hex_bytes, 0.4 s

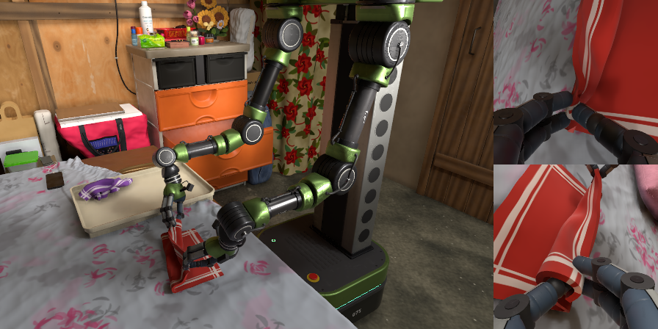R -253 653 960, 4 58 -82, -50 -70 -52, 0, tips 0 -5 145, 12 5 146, -12 5 146. L -162 658 765, -78 61 13, 60 70 39, 0, tips 0 5 144, 12 -11 146, -12 -12 147. Base. Camera 1192, 0 41 91, 100 0 0

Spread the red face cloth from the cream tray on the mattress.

8806577ED83D7F2820FFF80080080080080080080080080083F99479A7C77FB7DDFFF800800800800800800800800800800800800
